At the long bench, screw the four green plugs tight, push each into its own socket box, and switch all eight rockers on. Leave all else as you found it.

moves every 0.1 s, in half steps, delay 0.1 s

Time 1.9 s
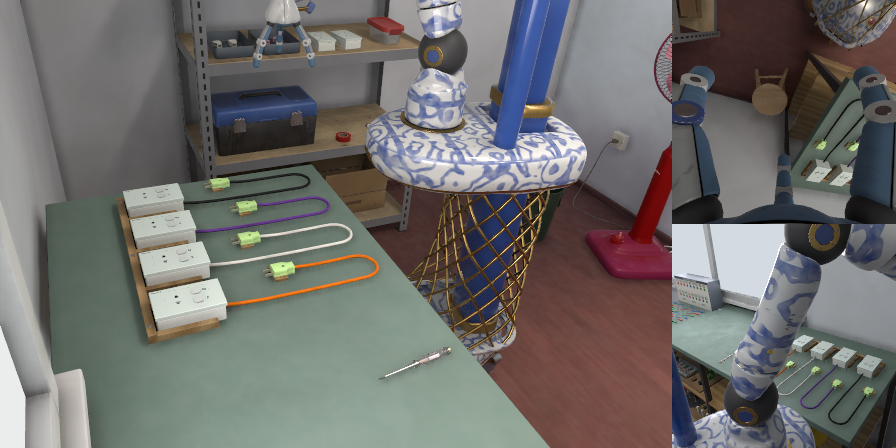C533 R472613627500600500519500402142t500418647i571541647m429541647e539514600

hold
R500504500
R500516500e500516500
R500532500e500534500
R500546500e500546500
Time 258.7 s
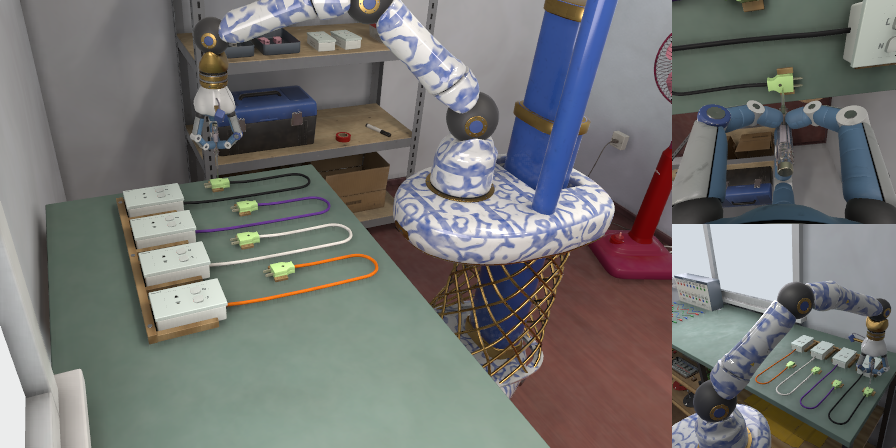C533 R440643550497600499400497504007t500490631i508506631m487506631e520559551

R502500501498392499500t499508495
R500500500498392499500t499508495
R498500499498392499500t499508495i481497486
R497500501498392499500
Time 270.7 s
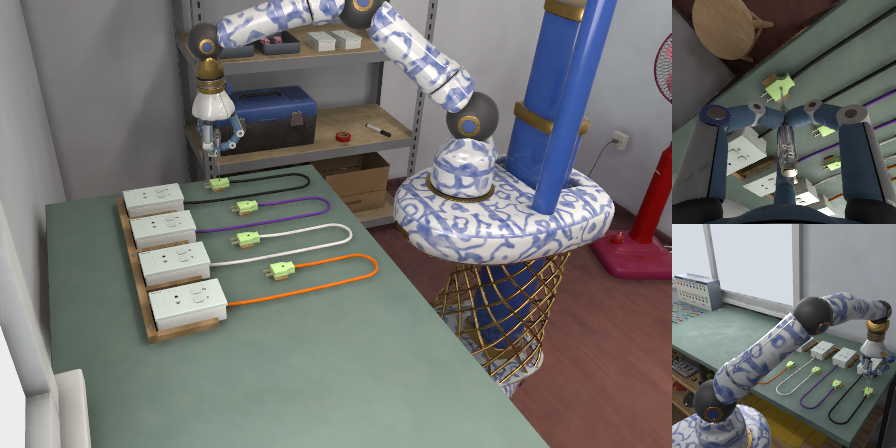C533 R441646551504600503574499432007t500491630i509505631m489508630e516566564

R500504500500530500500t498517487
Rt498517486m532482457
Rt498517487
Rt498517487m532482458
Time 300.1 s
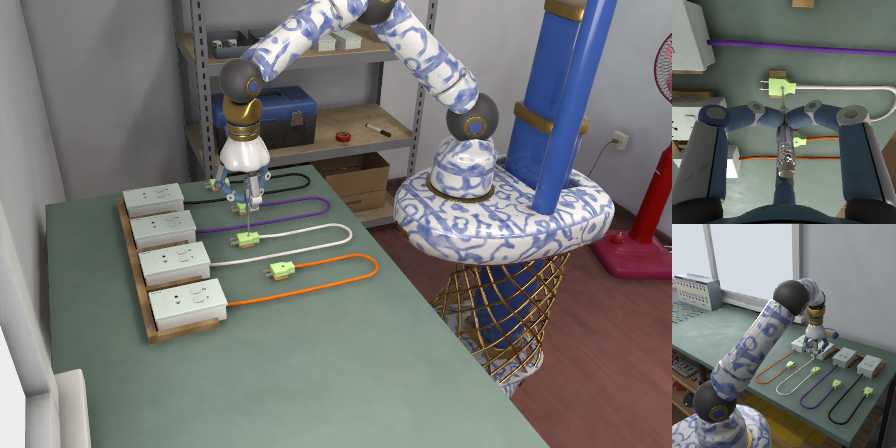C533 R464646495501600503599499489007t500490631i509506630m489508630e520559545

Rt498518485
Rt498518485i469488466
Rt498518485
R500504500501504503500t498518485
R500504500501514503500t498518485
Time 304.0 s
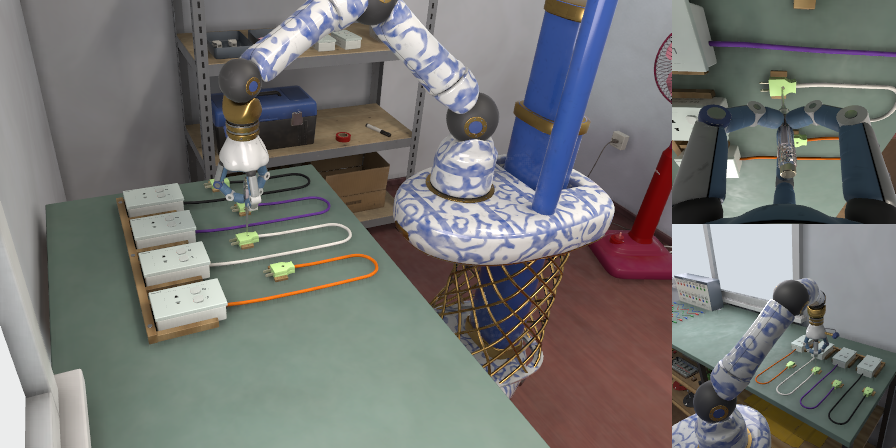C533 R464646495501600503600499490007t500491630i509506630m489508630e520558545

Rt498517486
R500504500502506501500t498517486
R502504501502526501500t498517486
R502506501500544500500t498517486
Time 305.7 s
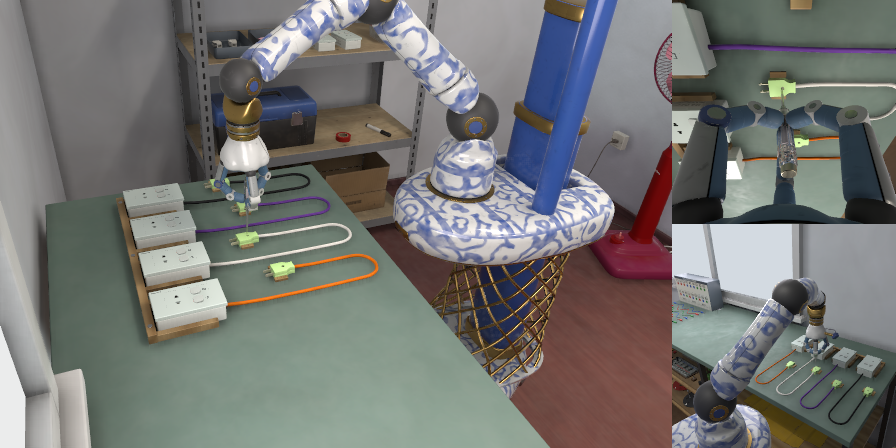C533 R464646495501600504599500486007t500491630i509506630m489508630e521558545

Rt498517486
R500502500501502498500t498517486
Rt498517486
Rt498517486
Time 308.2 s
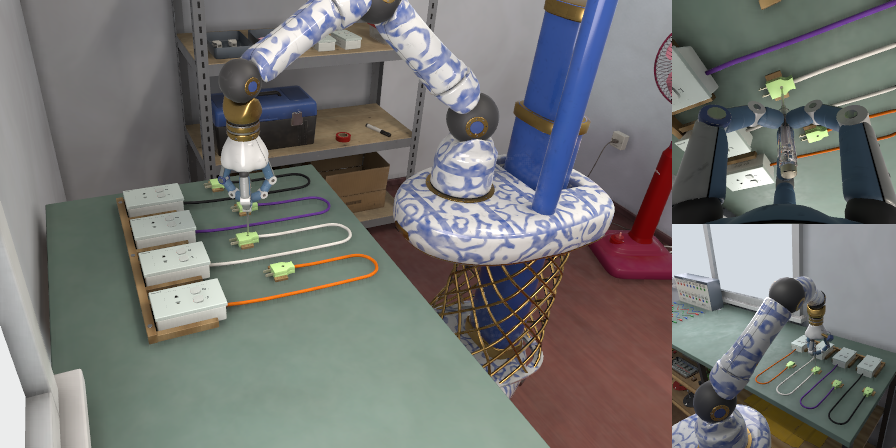C533 R464646495502600503589500455007t500491630i509506630m489508630e522557542

R499504502500498500500t498517486
R499504502500474500500t498517487m532484460e492506512
R499502504501454498500t498517486i469488465
R497502503500466500500t498517486
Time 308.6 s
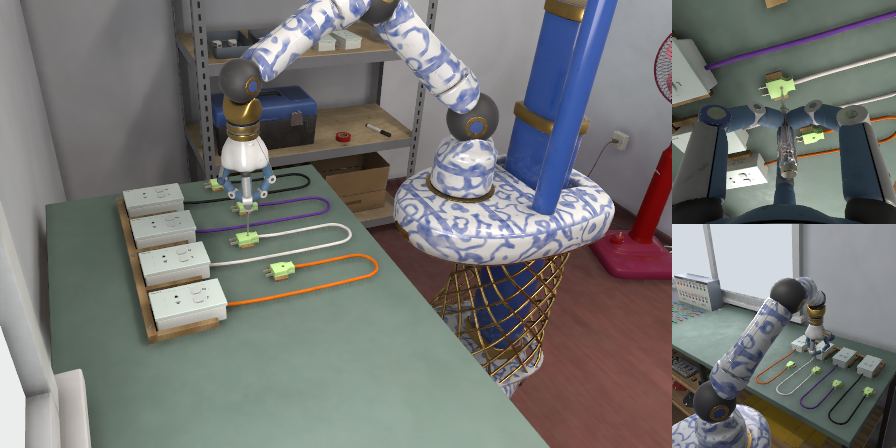C533 R464646495501600503594500466007t500491630i509506630m489508630e522557543

R497502501500492500500t498517486
R498502499500506500500t498517486
R498502499500510500500t498517486
Rt498517486
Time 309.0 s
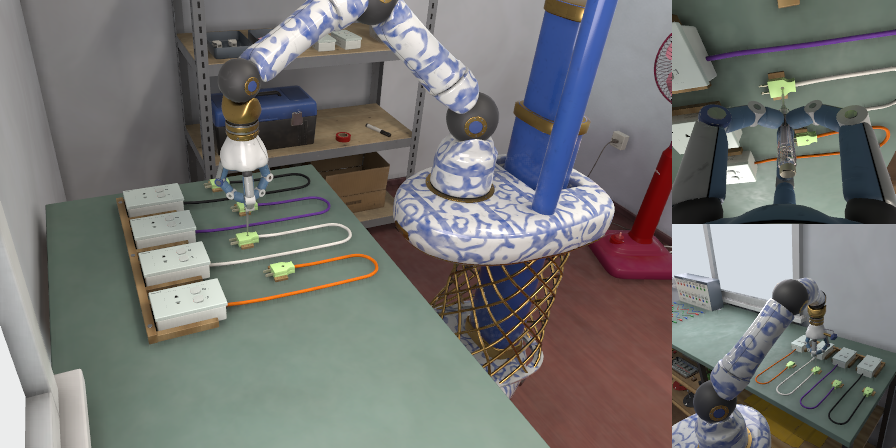C533 R464646495502600503596499473007t500491630i509506630m489508630e521558544

Rt498517486
Rt498517486
Rt498517486
Rt498517486
R499504502t498517486
R499506502t498517486
Rt498517487
Rt498517486
Rt498517486
Rt498517486
R499506502500504500500t498517486
R497506501500520500500t498517486
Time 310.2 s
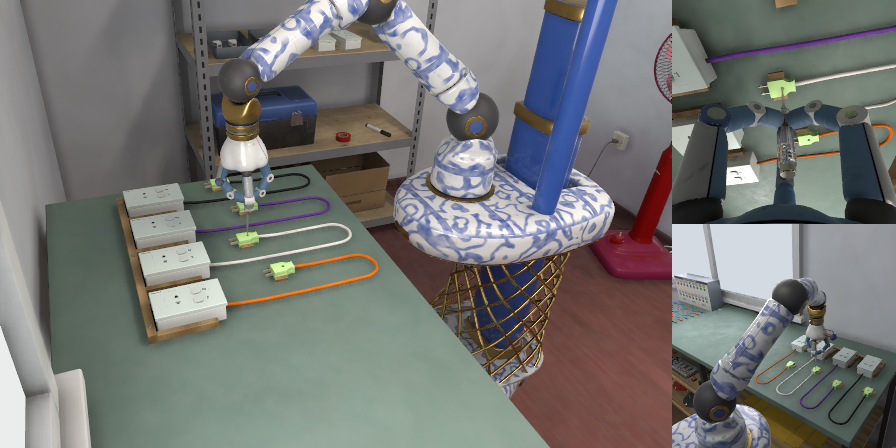C533 R464646495502600503595499470007t500491630i509506630m489508630e521558544

R498506499500534500500t498517486
R500506500500526500500t498517486
Rt498517487
Rt498517487
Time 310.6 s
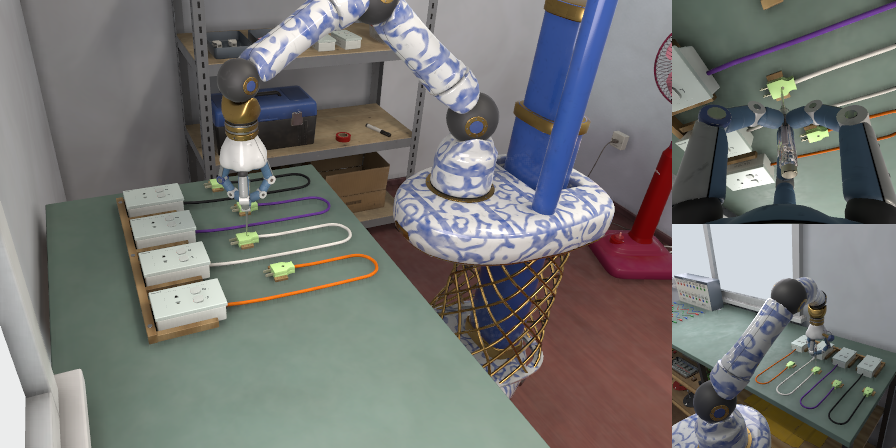C533 R464646495502600503589499455007t500491630i509506630m489508630e521558543

Rt498517487
R500506500502496501500t498517487
R500504500502466501500t498517487
R502502501501436498500t498517487
R501502503501424498500t498517486m533483458
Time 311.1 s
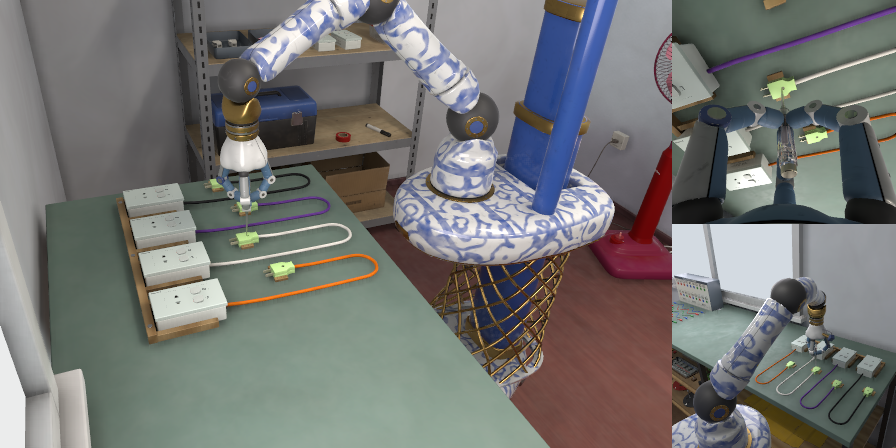C533 R464646495501600504595500469007t500491630i509506630m489508630e521558544

R501502503500432500500t498517487m533483459
R501502503500462500500t498517487m532484460
R501502503500490500500t498517487
R501502503500506500500t498517487
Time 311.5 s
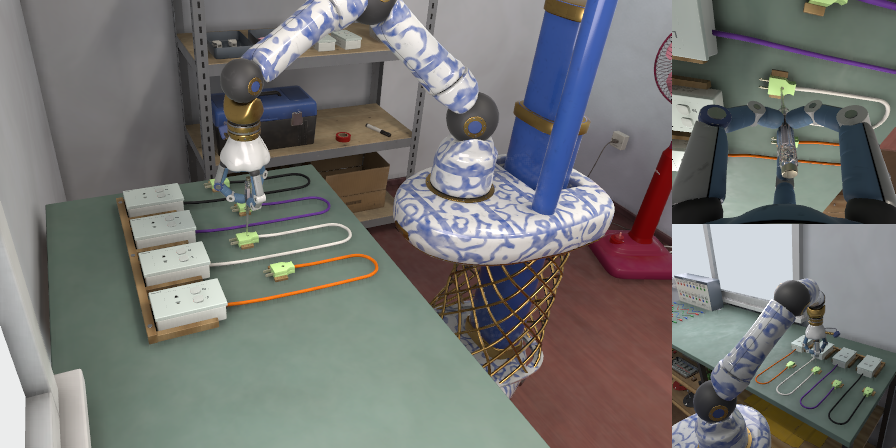C533 R464646495500600504600500506007t500491630i509506630m489508630e520558546

R501502503500508500500t498517487m533483459
Rt498517487
R502502501501502498500t498517487m532484460
Rt498517487
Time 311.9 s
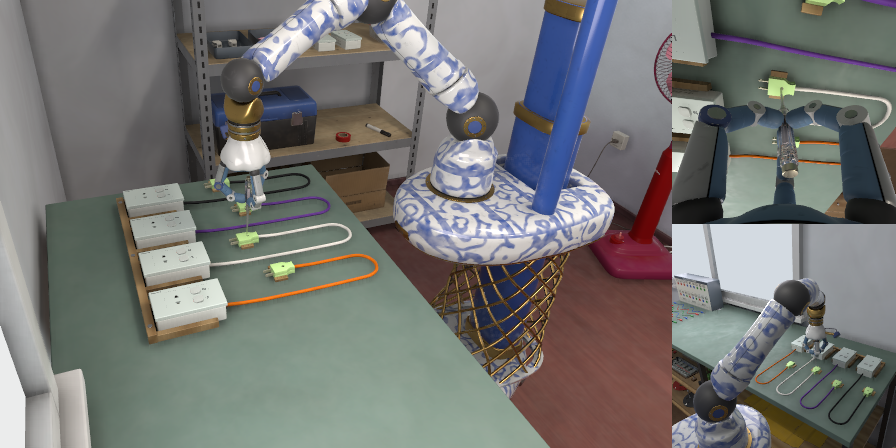C533 R464646496500600503600500502007t500491630i509506630m489508630e520558546

Rt498517487
R500502500500502500500t498517487m533483459
R502502501500506500500t498517487
R502502501500510500500t498517487
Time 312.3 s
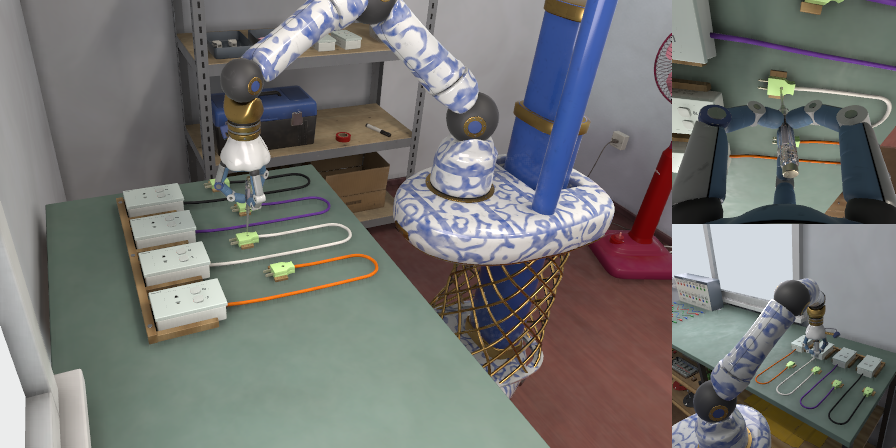C533 R464646496500600503600500501007t500491630i509506630m489508630e520558546

R502502501t498517487m532484460
Rt498517487
Rt498517487
Rt498517487m533483459
Rt498517487
R502502501501496498500t498517487
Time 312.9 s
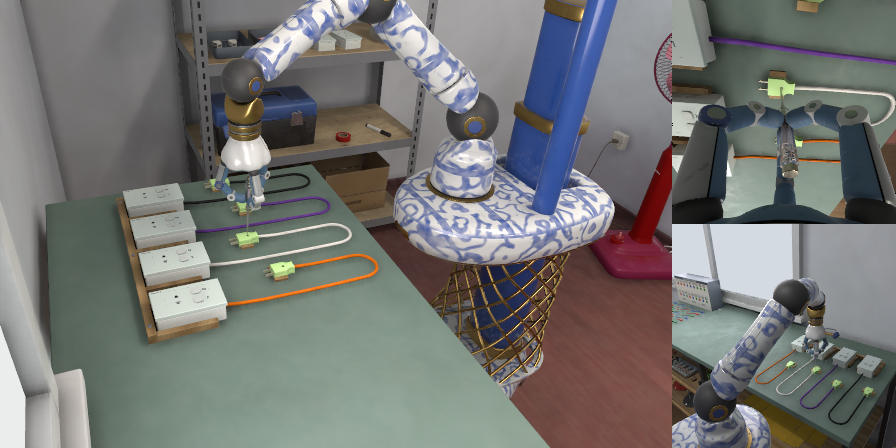C533 R464646496500600503600500497007t500491630i509506630m489508630e521558546

R502502501501490498500t498517487m532484460
R502502501t498517487
Rt498517487m532483459
Rt498517487
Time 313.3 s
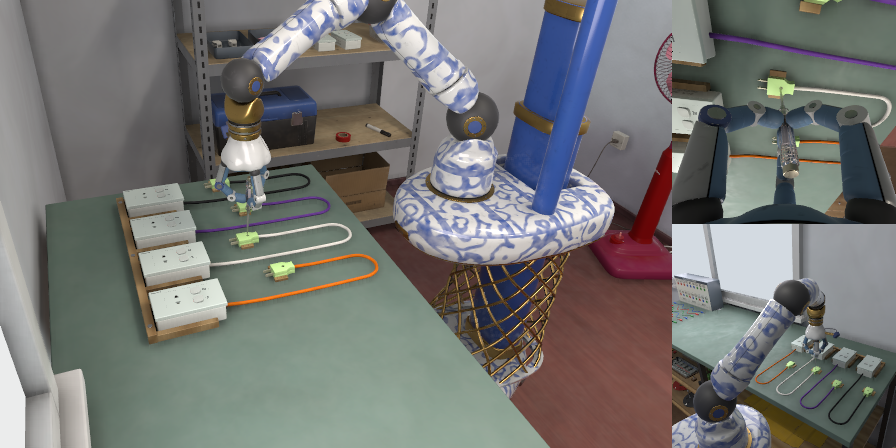C533 R465646496500600503600499501007t500491630i509506630m489508630e521558546

Rt498517487m532484460
Rt498517487
R500500500t498517487
R500498500t498517487m532483459
Rt498517487
Rt498517487
Rt498517487
Rt498517487
Rt498517486
R500498500500504500500t498517486
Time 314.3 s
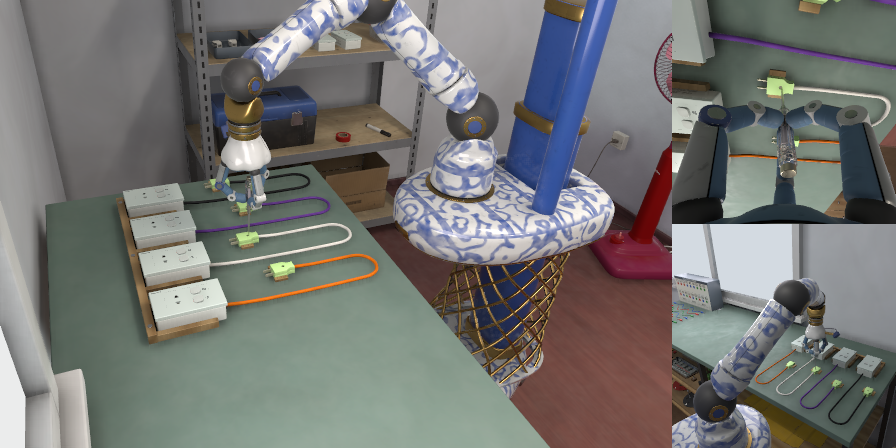C533 R465646496501600504600499501007t500491631i509506630m489508630e521558546

R498498499500506500500t498517487
Rt498517487
R500500500500502500500t498517487
Rt498517486
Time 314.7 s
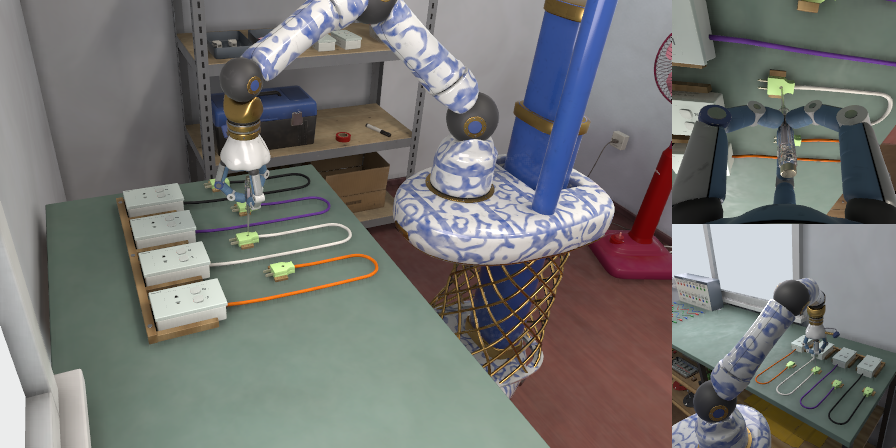C533 R464646495501600504600499498007t500491631i509506630m489508630e521558546

Rt498517486
Rt498517487
Rt498517487
R498500499t498517487
R498504499t498517486
R500506500t498517486
Rt498517487m532484460
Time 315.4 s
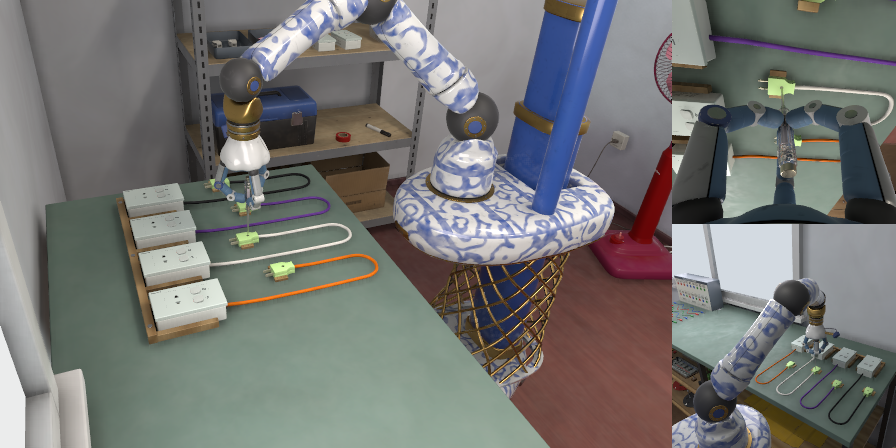C533 R464646495501600504600499498007t500491630i509506630m489508630e520558546

R500504500t498517487
Rt498517487
Rt498517487
R500504500500504500500t498517487
R500504500500520500500t498517487
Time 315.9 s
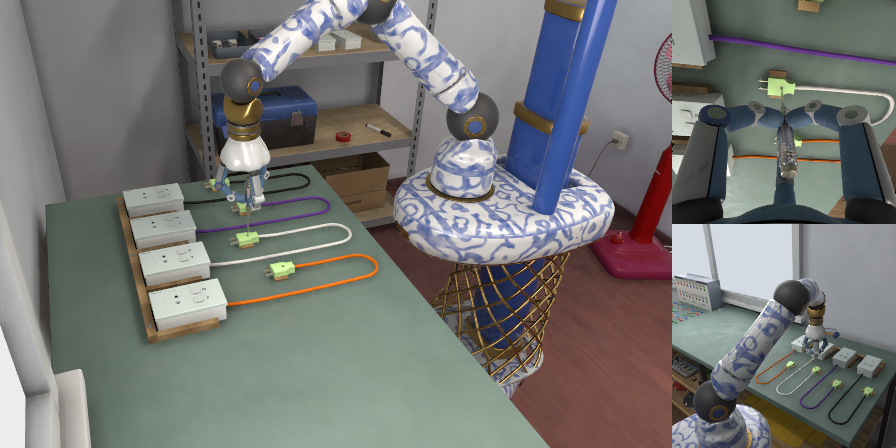C533 R464646495501600504600499497007t500491630i509506630m489508630e520558546

R500506500500534500500t498517487
R500506500500526500500t498517487
Rt498517487
Rt498517487
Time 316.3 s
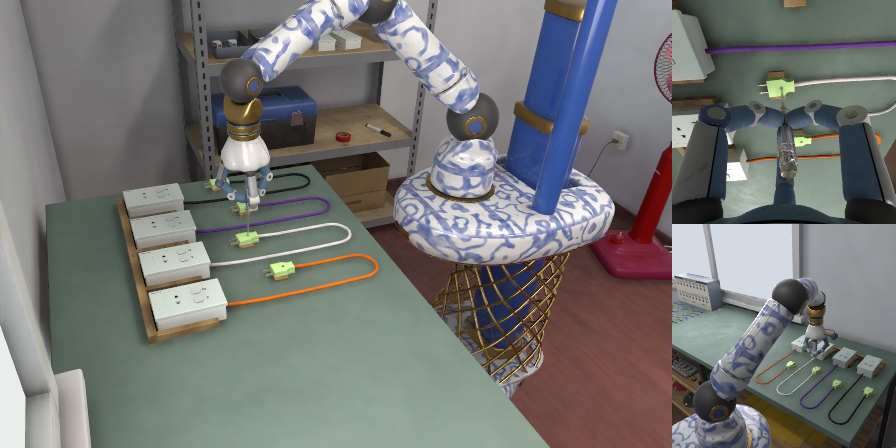C533 R464646495501600503598500481007t500491630i509506630m489508630e521558545

Rt498517487
R500506500500504500500t498517487
R498506499500522500500t498517487
R498506499500538500500t498517487
R500506500500530500500t498517487m532483460
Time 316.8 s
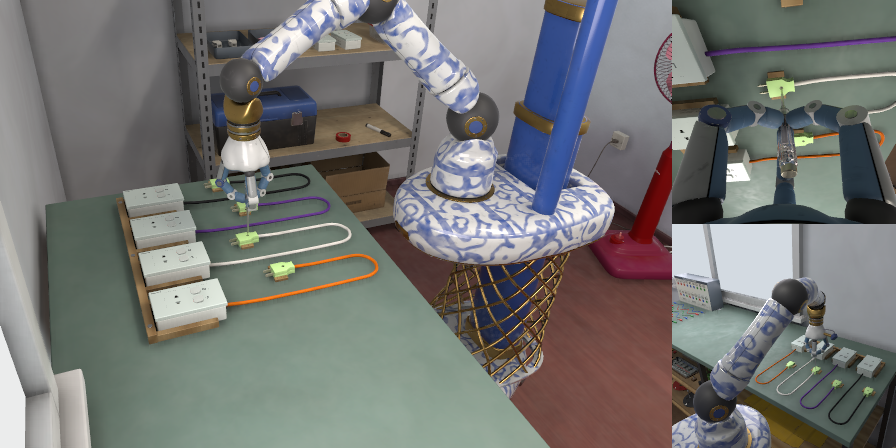C533 R464646495501600503596500472007t500491630i509506630m489508630e521557544

R500506500t498517487
Rt498517487
Rt498517487
R499506502501504498500t498517487
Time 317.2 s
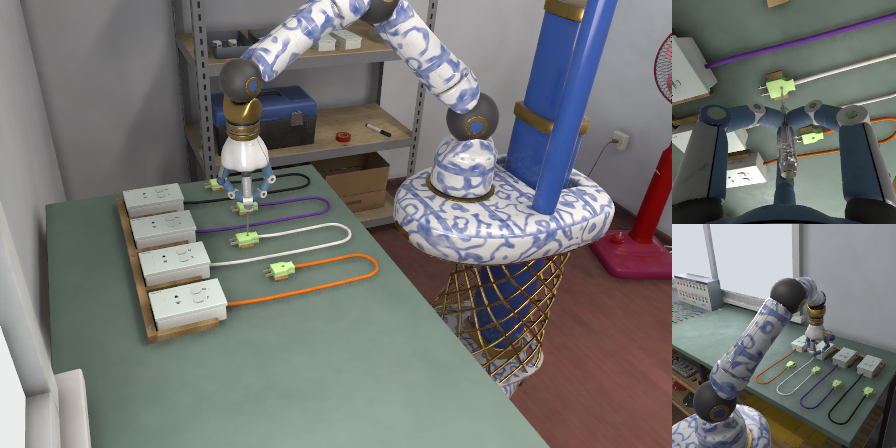C533 R464646495501600503593500463007t500491630i509506630m489508630e522557544

R500506500501524498500t498517487
R500506500500542500500t498517487
R500506500502534501500t498517487
Rt498517487m533483458
